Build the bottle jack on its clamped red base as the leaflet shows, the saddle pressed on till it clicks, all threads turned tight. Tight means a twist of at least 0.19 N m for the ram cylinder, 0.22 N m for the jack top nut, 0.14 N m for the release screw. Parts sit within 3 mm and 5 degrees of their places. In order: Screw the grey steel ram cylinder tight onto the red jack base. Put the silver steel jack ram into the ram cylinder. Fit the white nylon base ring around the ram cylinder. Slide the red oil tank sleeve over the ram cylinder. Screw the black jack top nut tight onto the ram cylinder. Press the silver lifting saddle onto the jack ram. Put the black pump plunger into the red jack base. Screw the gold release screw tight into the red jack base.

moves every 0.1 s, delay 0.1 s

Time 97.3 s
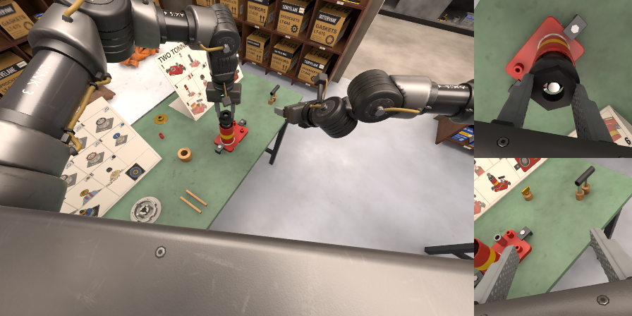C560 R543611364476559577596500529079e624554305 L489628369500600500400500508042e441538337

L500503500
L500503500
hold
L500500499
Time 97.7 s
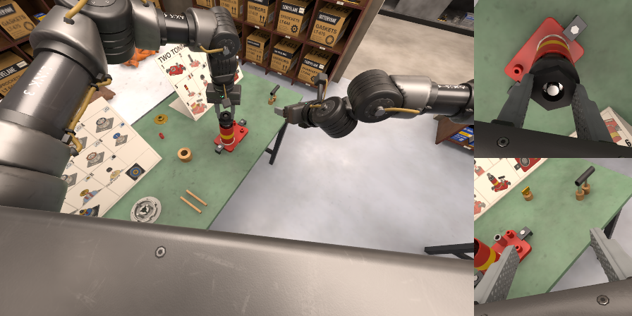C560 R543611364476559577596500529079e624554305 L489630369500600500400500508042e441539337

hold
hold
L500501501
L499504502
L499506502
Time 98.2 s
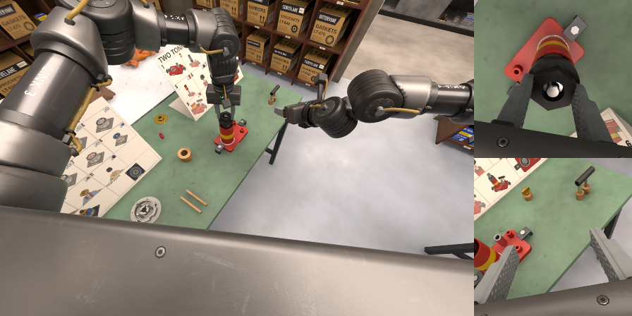C560 R543611364476559577596500529079e624554305 L489630369500600500400500508042e442539337

L500506501
L500506500
L500506499500504500500
L499503499500524500500
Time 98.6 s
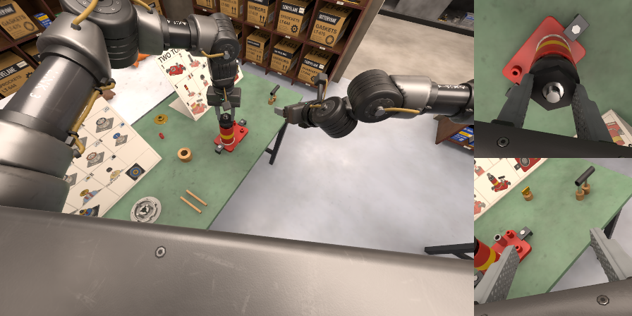C560 R543611364476559577596500529079e624554305 L489633369500600500400500508042e442541337

L499501500500546500500e506488498
L499500501500559501500
L499500500500561501500
L499500501500561501500
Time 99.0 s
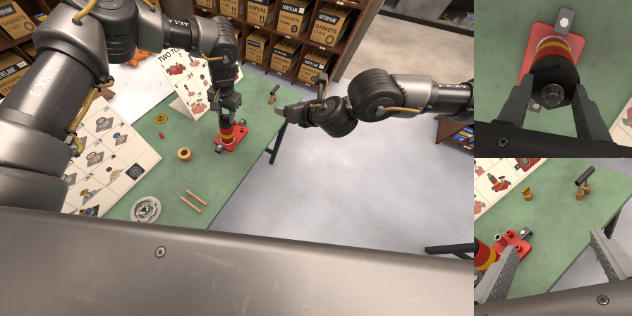C560 R543611364476558577596500529079e623554305 L489633369501600500425500566042e444536337

L499500501500561501500
L499500501500561501500e503495499
L499500501500561501500e501500500
L499500501500561500500e500499500
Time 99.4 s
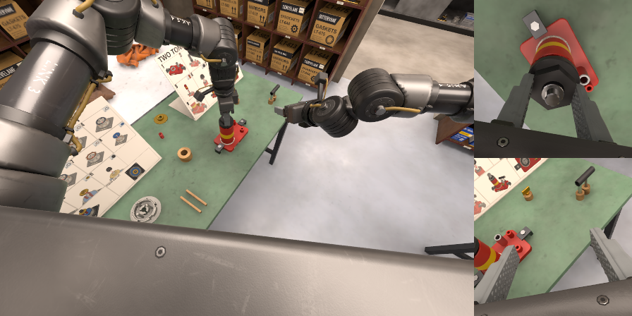C560 R543611364476558577596500529079e623554305 L489634369500600500502500600042e445534336

L499500501501561500500e500500500
L499500501501560500500e499503501
L499500501501561500500
L499500501501561500500e500499500
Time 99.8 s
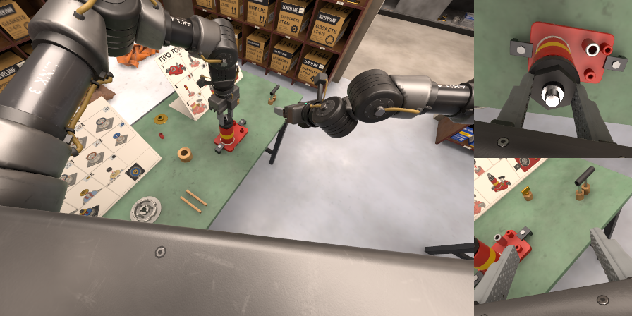C560 R543611364476558577596500529079e623554305 L489634369500600499577500563042e445534336

L499499501501561500500e499500500
L499499501500561500500e498501500
L499499501500561500500
L499499501500561499500e500499500
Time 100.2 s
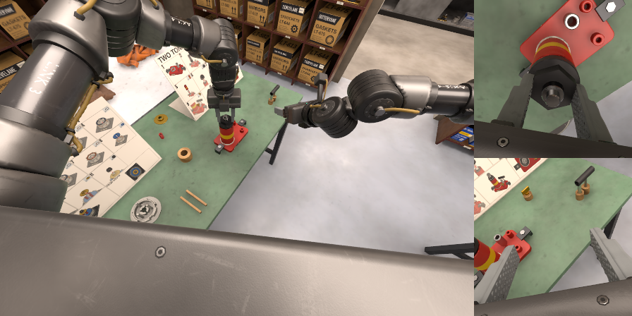C560 R543611364476559577596500529079e623554305 L489634369500600499598500482042e446534336

L499499501500562499500e497503501
L499499501500562500500e498503501
L499499501500562499500
L499499501500561499500e500499500
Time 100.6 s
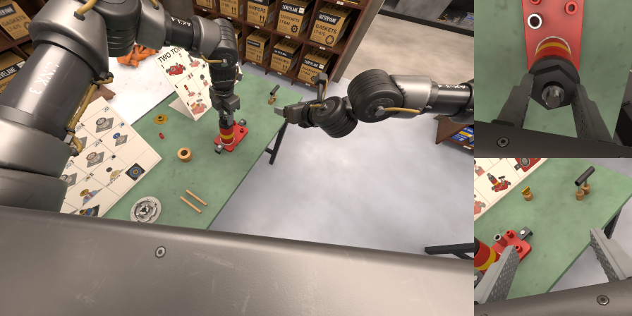C560 R543611364476559577596500529079e624555305 L489634369500600500550500413042e446534336

L500499501500561500500e499501500
L499498501500560500500e500500500
L499498501500561500500e501499500
L500498501500562500500
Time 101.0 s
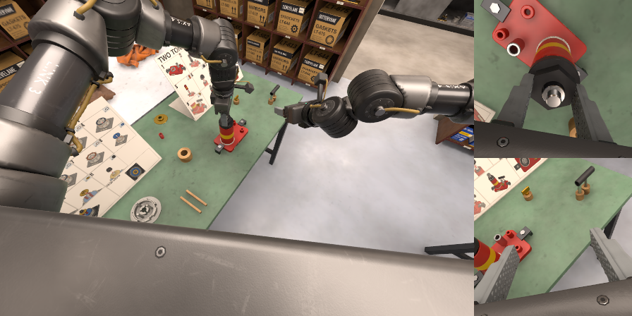C560 R543611364476559577596500529079e624554305 L489634369500600500467500406042e445534336

L499497501500557500500
L499497501500538500500
hold
hold
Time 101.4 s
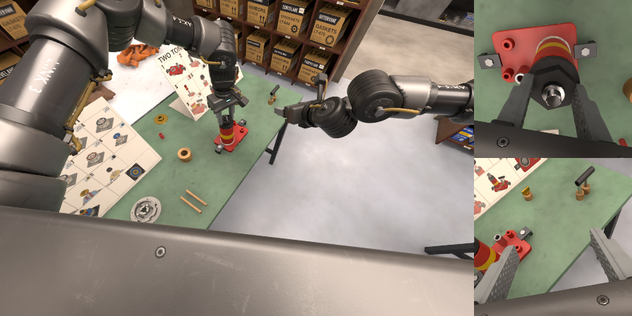C560 R543611364476559577596500529079e623555305 L489634369500600500416500446042e447532335

hold
L499498500500500500516
hold
hold
L500499500
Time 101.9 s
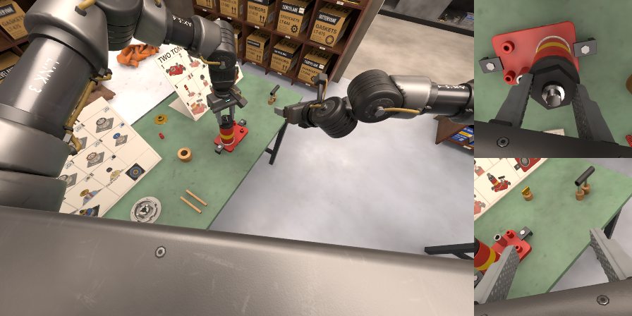C560 R543611364476559577596500529079e624555305 L489634369500600500416500446057e447531335

hold
hold
L500501499500486500500
L500501499500463500500
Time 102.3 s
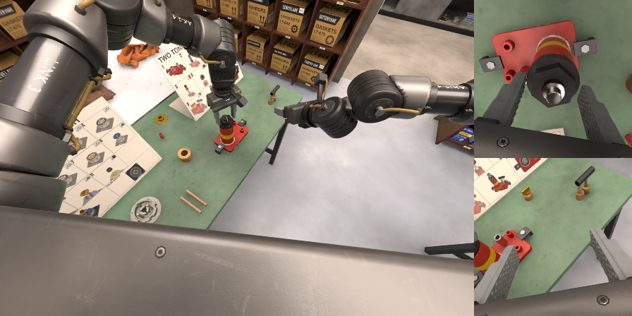C560 R543611364476559577596500529079e624555305 L489634369500600500417500445058e447532335

L500501500500445500500
L500501500500438500500
L500501500500437500500
L500500500500436500500
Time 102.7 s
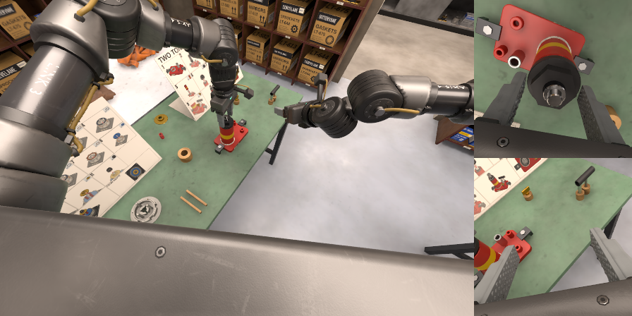C560 R543611364476559577596500529079e624555305 L489634369500600500478500402058e444538337

L500500500500437500500
L500500499500438500500
L500500500500436500500e497510501
L500500500500437500500e500502500
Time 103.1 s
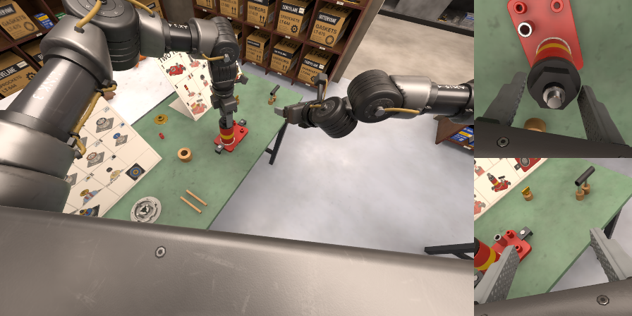C560 R543611364476559577596500529079e624555305 L489634369500600500563500422058e442543337

L500500500500437500500e500499500
L500499499500437500500e500500500
L500499500500436500500e500500500
L500500500500437500500e500500500
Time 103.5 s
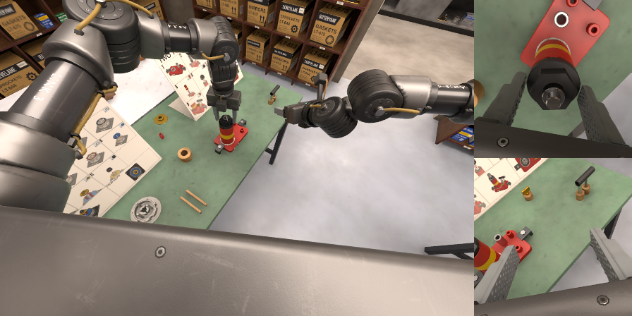C560 R543611364476558577596500529079e624555305 L489635369500600500600500501058e441544337

L500500500500438500500e500500500
L500500499500438500500e500501500
L500500499500436500500e500501500
L500500500500436500500e500499500
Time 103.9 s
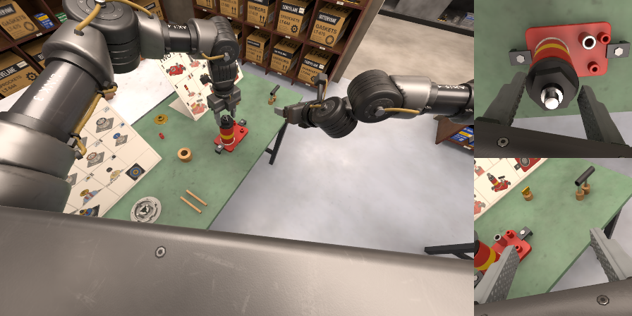C560 R543611364476559577596500529079e624555305 L489634369500600500563500578058e441544337

L500500500500436500500e500499500
L500500500500437500500e501499500
L500500500500437500500e501502500
L500500500500437500500e501502500
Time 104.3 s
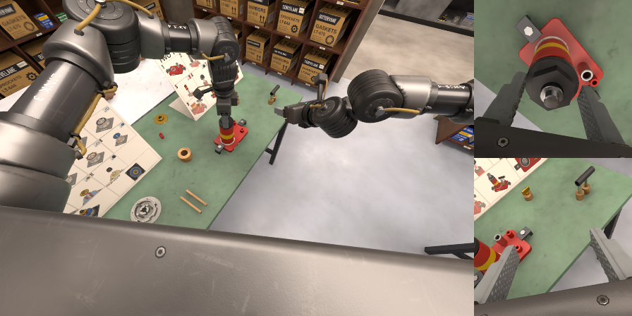C560 R543612364476559577596500530079e624555305 L489635369500600501477499597058e442544337

L500500499500441500500e500499500
L500499500500450500500e500498500
L499499500500465500460
L500500500500482500460
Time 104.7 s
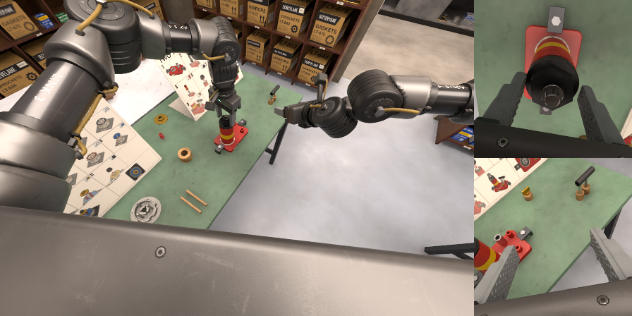C560 R543611364476559577596500529079e624555305 L489634369500600500416499554058e442544337

L500500500500495500460
L500500500500500500460
L499500500500500500490
L499500500500500500490
L499500500500514500490
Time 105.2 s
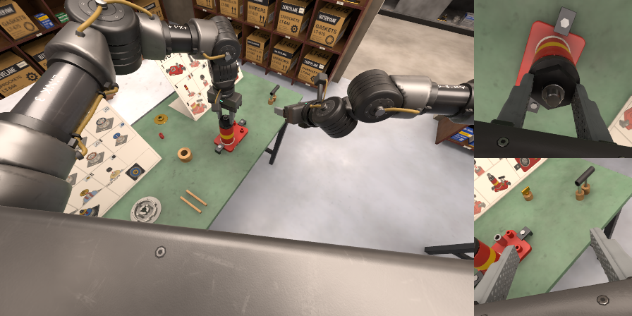C560 R543611364476558577596500529079e623555305 L489634369500600500411500546042e442544337

L499500500500538500500e503490499
L499500500500556500500
L499500500500562500500
L499500500500564500500e506485498
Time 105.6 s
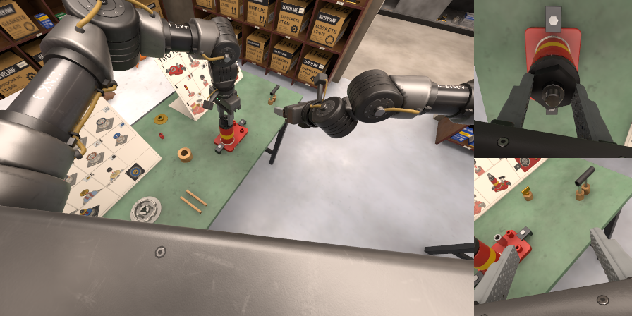C560 R543611364476558577596500529079e623555305 L489634369500600500448500585042e443540337

L499500501500565500500
L499500501500564500500
L499500501500563500500e505491498
L499500501500564501500e502497499
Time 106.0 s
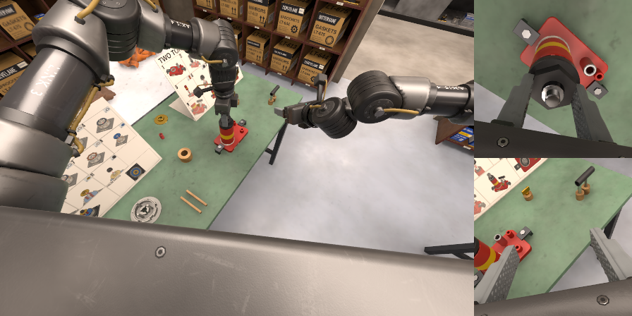C560 R543612364476558577596500529079e624555305 L489635369501600500534500594042e445535336

L499500501500564500500e500500500
L499500501500564500500e501497499
L499500501500564500500e502500500
L499500501500563500500e500500500
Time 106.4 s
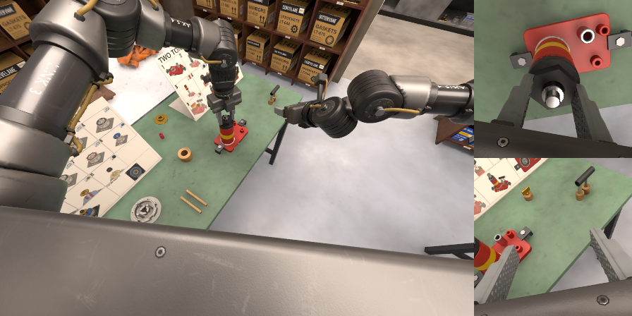C560 R543611364476558577596500529079e624554305 L489634369501600500595500531042e445534336

L499500501500563500500e500500500
L499500501500564500500e501500500
L499500501500564500500e501500500
L500500501500564500500e501501500
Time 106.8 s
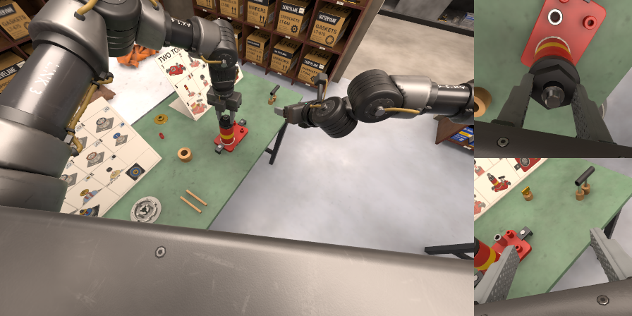C560 R543611364476558577596500530079e624555305 L489635369500600500584499445042e445535336

L500500501500564500500e500501500
L500500501500563500500e501500500
L500500501500564500500e501497499
L500500501500551500500e501500500
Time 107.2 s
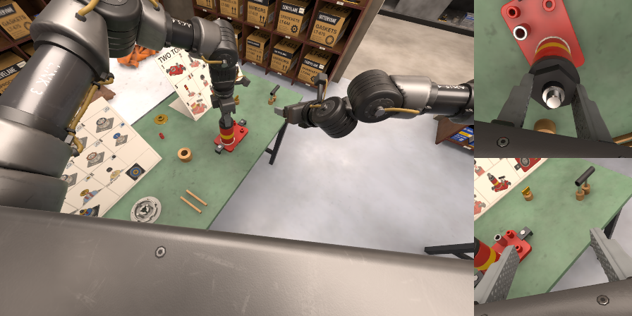C560 R543611364476558577596500529079e624555305 L489635369500600500509500400042e446535336

L500500501500526500500
hold
hold
hold
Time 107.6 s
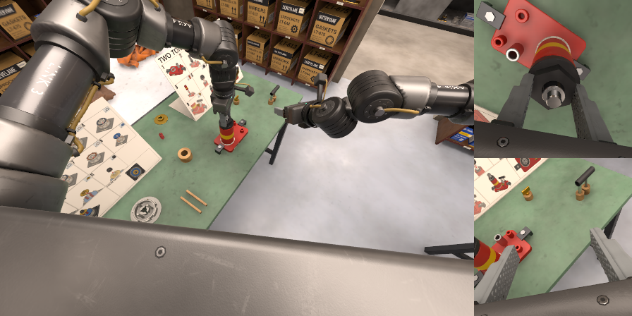C560 R543612364476558577596500529079e624555305 L489635369500600500474500403042e446535336

L500500501500499500516
hold
hold
L500500500500500500500
L500499499500487500500
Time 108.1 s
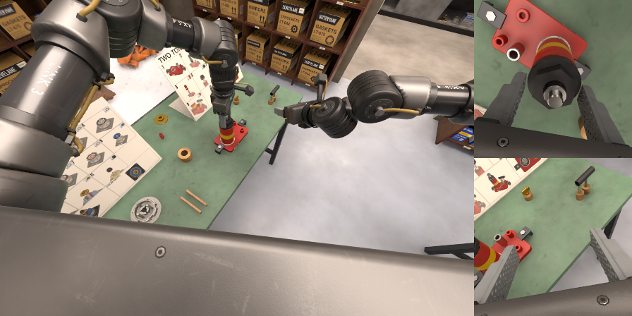C560 R543612364476559577596500529079e624555305 L489635369500600500475500403058e446535336

L500499499500463500500
L500500500500444500500
L500501500500437500500
L500500500500437500500
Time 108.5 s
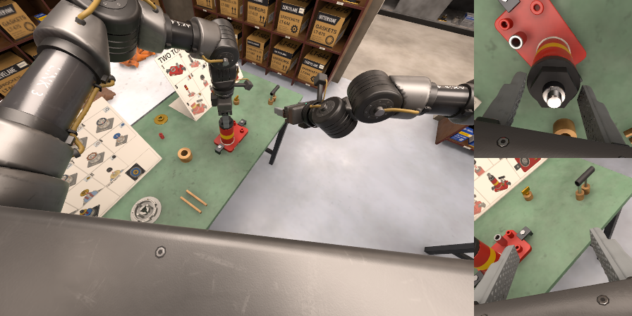C560 R543611364476558577596500529079e624555305 L489635369500600500530500405058e443540337

L500500499500437500500
L500500500500436500500e496509501
L500500500500437500500e500503500
L500500500500437500500e500500500
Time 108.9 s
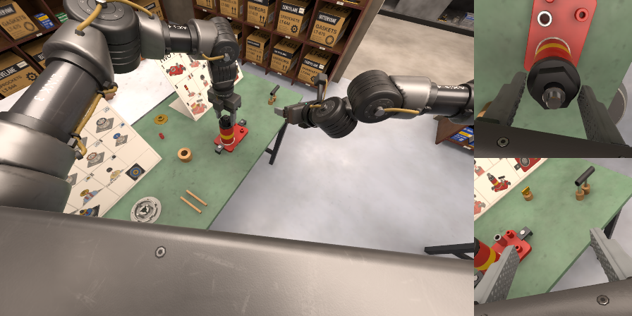C560 R543611364476559577596500529079e624555305 L489635369501600500593499464058e442543337

L500500499500437501500e501502500
L500500499500437501500e501500500
L500500499500436500500e500500500
L500499500500436500500e499497500
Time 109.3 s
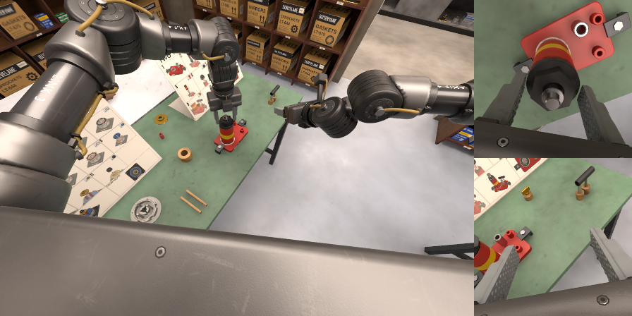C560 R543611364476559577596500529079e624554305 L489635369500600500587500550058e442543337

L500500500500436500500e500501500
L500500500500437500500e500500500
L500500500500437500500e500500500
L499500500500436500500e500501500
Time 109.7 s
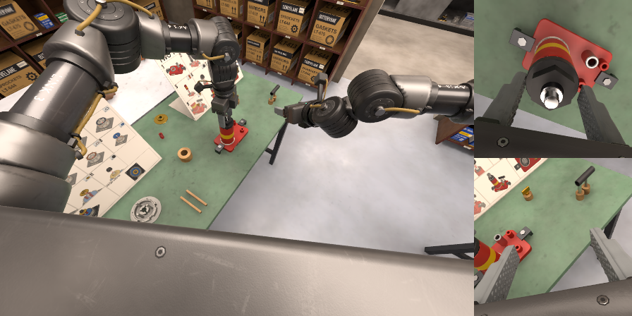C560 R543611364476558577596500530079e624555305 L489635369500600500515500599058e442544337

L500500500500436500500e500499500
L500499500500446500500
L500500499500462500500e500501500
L500500499500478500460
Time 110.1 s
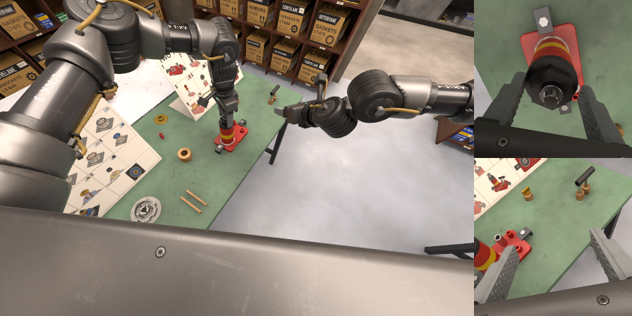C560 R543611364476558577596500529079e624555305 L489635369500600500439500579058e442544337

L500500500500491500460
L500500500500498500460
L500500500500500500460
L499500501500500500490
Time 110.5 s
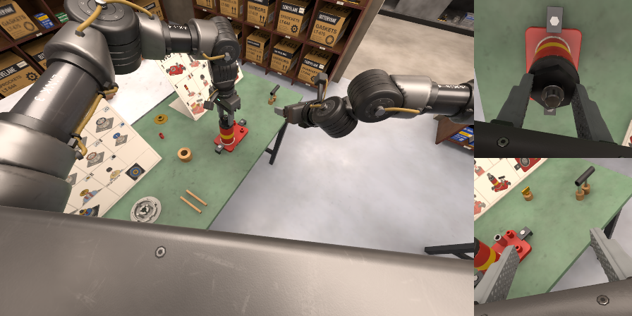C560 R543611364476558577596500529079e624554305 L489635369500600500429500570042e442544337

L499500501500500500490
L499500501500513500490
L499500501500535500500e503489499
L499500501500552500500
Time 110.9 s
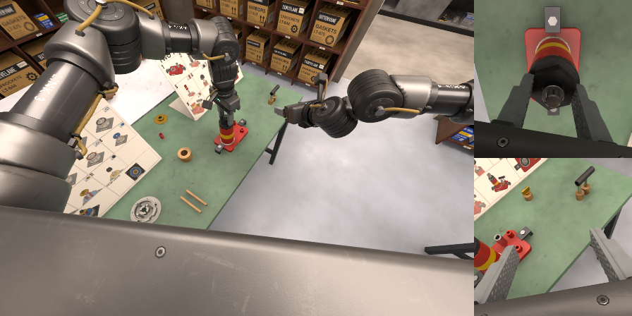C560 R543611364476558577596500530079e624555305 L489635369500600500445500583042e442543337

L499500501500559500500
L499500501500560500500
L499500501500559500500e507484497
L499500501500560500500
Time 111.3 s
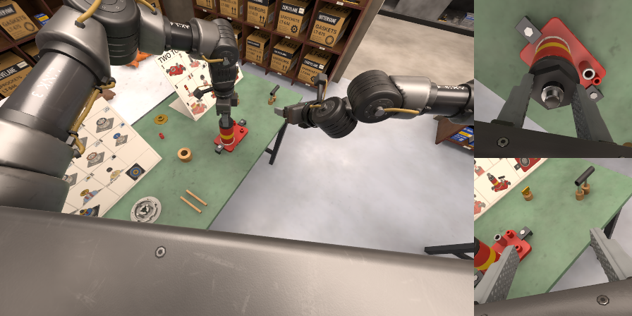C560 R543611364476558577596500529079e624555305 L489635369500600500524500597042e444537337

L499500501500560500500e505490498
L499500501500560500500e501499500
L499500501501560500500e499500500
L499500501500560500500e500500500
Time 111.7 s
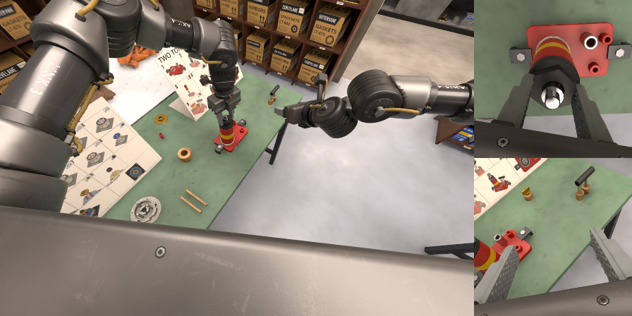C560 R543611364476558577596500529079e624555305 L489635369500600500588500547042e445535336

L499500501500560500500e500500500
L499500501500560500500e500500500
L499500501500560500500e500500500
L499500501500560500500e500500500
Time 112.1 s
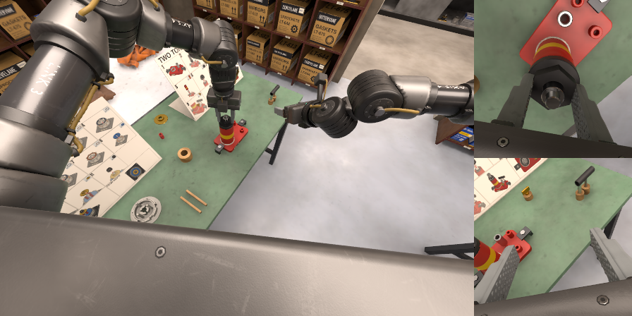C560 R543611364476558577596500529079e624555305 L489635369500600500594500466042e445535336

L499500501500559500500e499501500
L499500501500559500500e499501500
L500500501500560500500e500500500
L500500501500560500500e501499500
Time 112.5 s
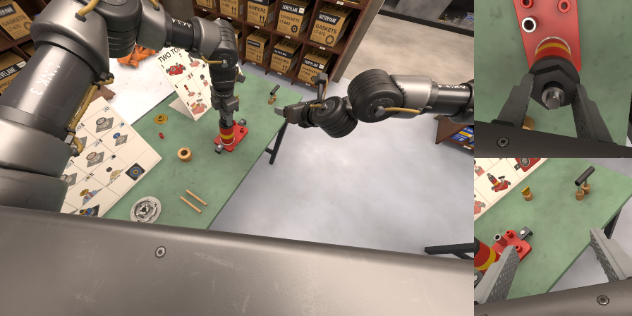C560 R543611364476558577596500530079e624555305 L489635369500600500537500407042e445535336

L500500501500559500500e501500500
L500500501500559500500e500500500
L500500501500560500500e500500500
L500500501500559500500
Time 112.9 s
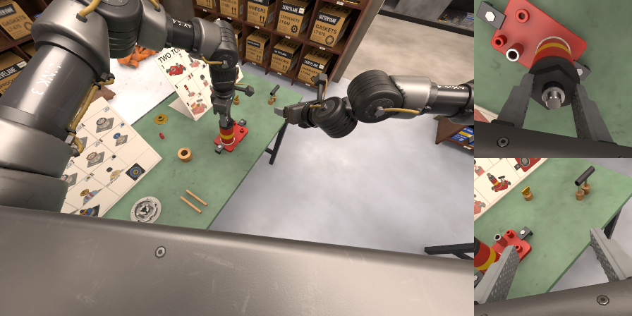C560 R543611364476558577596500529079e624555305 L489635369500600500455500411042e446535336

L499500501500558500500
L499500500500546500500
L499500500500524500500
hold
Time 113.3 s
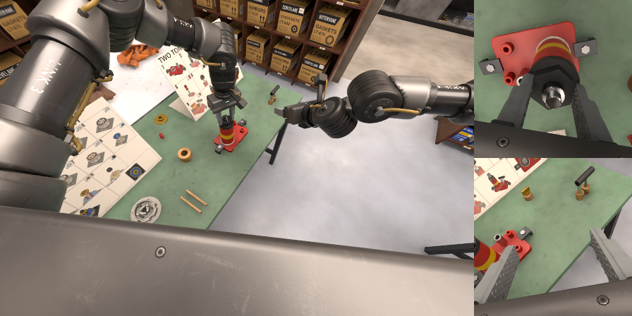C560 R543612364476558577596500529079e623555305 L489635369500600500412500453042e447532335

hold
hold
L499499500500500500516
hold
hold
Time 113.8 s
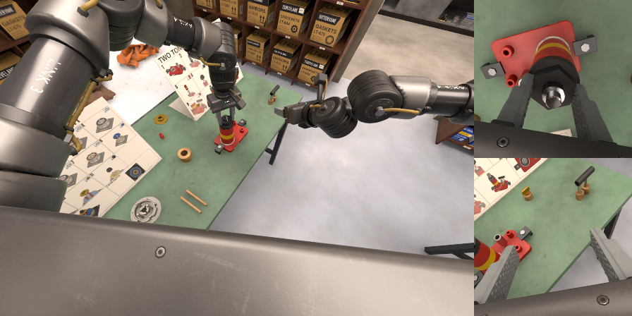C560 R543612364476559577596500529079e624555305 L489635369500600500411500454042e447532335

hold
L500500500
hold
L501500500500496500500
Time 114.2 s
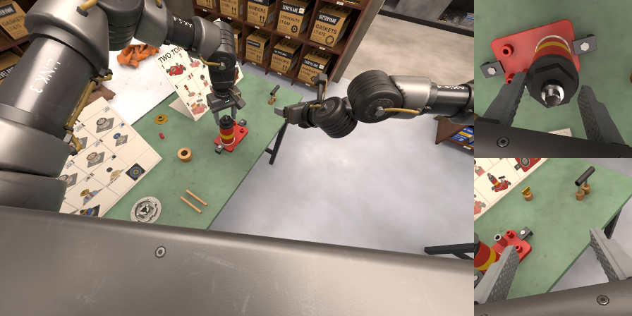C560 R543611364476558577596500529079e624555305 L489635369500600500411500454058e447531335

L501500500500475500500
L500500500500452500500
L499500500500439500500
L499500500500437500500
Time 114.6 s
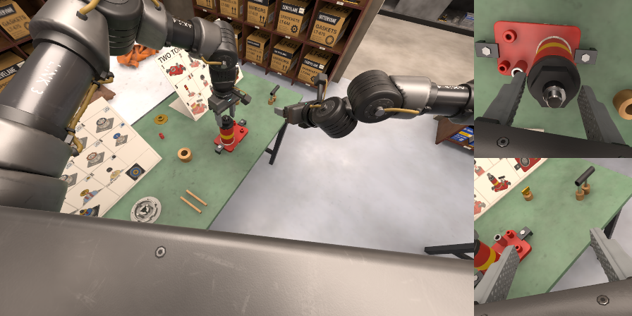C560 R543611364476559577596500529079e624555305 L489635369500600500450500414058e445535336

L500500499500437500500
L500500500500437500500
L501500500500437500500
L500500500500436500500
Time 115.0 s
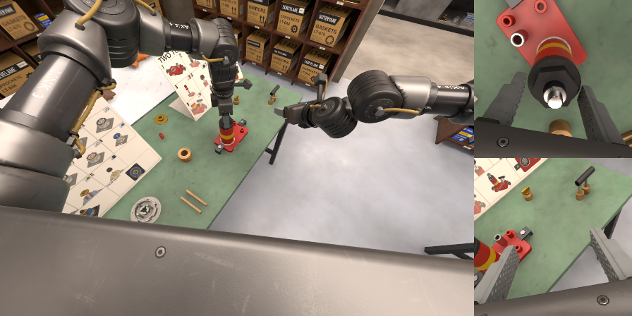C560 R543611364476559577596500529079e624555305 L489635369500600500536500407058e442542337

L500500500500437500500e496508501
L500500500500437500500e500502500
L500500499500438500500e500500500
L500500499500437500500e500499500
